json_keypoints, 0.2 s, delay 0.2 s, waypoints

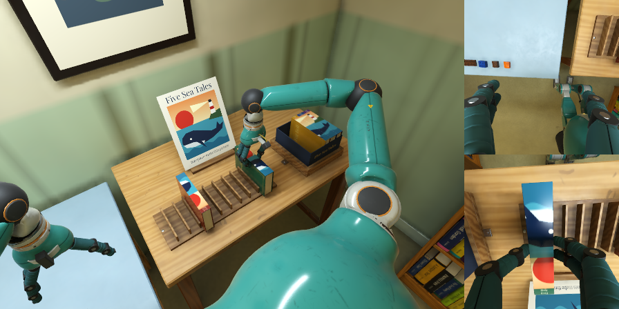R 489 -222 119, 0 1 -100, 0 100 1, 31, tips 0 -25 145, 12 23 146, -12 24 146. L 359 345 240, 0 0 -100, 0 -100 0, 126, tips 0 75 145, 12 -74 147, -12 -74 147. Base. Camera -28 170 783, 61 -37 -70, -56 -83 -5
{"right": {"points": [489.5, -223.0, 239.0, 488.9, -247.6, 118.8, 489.0, -196.5, 119.2], "thumb": [0.0, -24.7, 144.9], "index": [11.5, 23.4, 146.3], "middle": [-11.5, 23.5, 146.2]}, "left": {"points": [358.8, 344.7, 360.0, 358.8, 271.6, 240.0, 358.7, 417.7, 240.0], "thumb": [0.0, 75.1, 145.4], "index": [11.5, -74.0, 146.6], "middle": [-11.5, -74.0, 146.6]}, "base": [0.0, 0.0, 0.000]}

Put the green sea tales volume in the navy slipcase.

{"right": {"points": [489.3, -223.1, 251.6, 489.0, -239.7, 131.5, 488.8, -204.5, 131.8], "thumb": [0.0, -0.3, 135.3], "index": [11.5, 6.2, 140.6], "middle": [-11.5, 6.3, 140.6]}, "left": {"points": [358.7, 344.7, 360.1, 358.8, 271.7, 240.1, 358.6, 417.8, 240.0]}, "base": [0.3, 0.5, 0.000]}
